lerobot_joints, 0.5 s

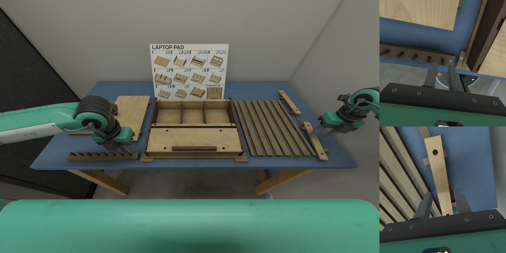R joints 111 91 -116 104 -91 85 25, 448 -583 36, 0 0 -100, -20 -98 0, 46. L joints 83 65 -86 141 -94 91 75, 367 252 55, 0 0 -100, 0 -100 0, 23. Torso joints 586. Base. Head 0 52. Camera 128 -1 506, 62 0 -79, 0 -100 0
{"right_j1.pos": 110.7, "right_j2.pos": 91.1, "right_j3.pos": -115.7, "right_j4.pos": 104.4, "right_j5.pos": -91.4, "right_j6.pos": 85.2, "right_j7.pos": 24.9, "right_grip.pos": 42, "left_j1.pos": 83.0, "left_j2.pos": 65.5, "left_j3.pos": -86.0, "left_j4.pos": 141.3, "left_j5.pos": -94.0, "left_j6.pos": 90.7, "left_j7.pos": 75.4, "left_grip.pos": 21, "t1.pos": 586.2, "forward.pos": 0.0, "left.pos": 0.0, "turn_left.pos": 0.0, "pan.pos": -0.1, "tilt.pos": 51.6}

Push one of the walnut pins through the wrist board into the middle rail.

{"right_j1.pos": 110.7, "right_j2.pos": 91.1, "right_j3.pos": -115.7, "right_j4.pos": 104.5, "right_j5.pos": -91.4, "right_j6.pos": 85.2, "right_j7.pos": 24.9, "right_grip.pos": 42, "left_j1.pos": 82.5, "left_j2.pos": 65.5, "left_j3.pos": -86.2, "left_j4.pos": 141.1, "left_j5.pos": -94.6, "left_j6.pos": 90.5, "left_j7.pos": 75.4, "left_grip.pos": 21, "t1.pos": 586.2, "forward.pos": 0.0, "left.pos": 0.0, "turn_left.pos": 0.0, "pan.pos": -0.1, "tilt.pos": 51.6}
